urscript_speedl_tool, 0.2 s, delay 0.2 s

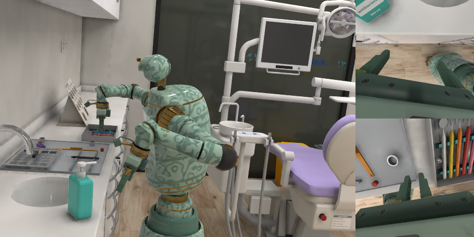R -375 513 2087, 1 100 1, -9 -1 100, 19. L -148 519 1343, -34 94 4, 13 0 99, 110. Base. Camera 600, 2 19 98, 100 -9 0

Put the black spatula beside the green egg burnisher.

speedl(in_tool([0.016, -0.241, 0.002, -0.01, 0.01, 0.02]), a=5) # right
rq_move(211) # right
speedl(in_tool([0.000, 0.000, 0.000, 0.00, 0.00, 0.00]), a=5) # left
rq_move(0) # left
set_base([0.000, 0.000, 0.00])
